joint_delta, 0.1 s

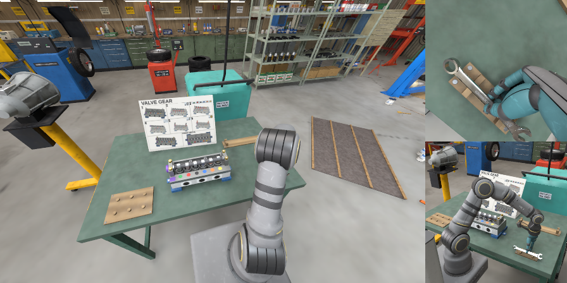R joints 18 30 -30 104 17 52 -55, 327 -261 27, -62 1 -79, 79 0 -62, 0, tips 13 33 105, 20 45 106, 5 45 105. Torso joints 536. Base. Camera 19 138 652, 70 -18 -70, -24 -97 0

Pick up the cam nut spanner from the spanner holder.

R500501500500501499499500t502517494i498493498m500494497 B500500500
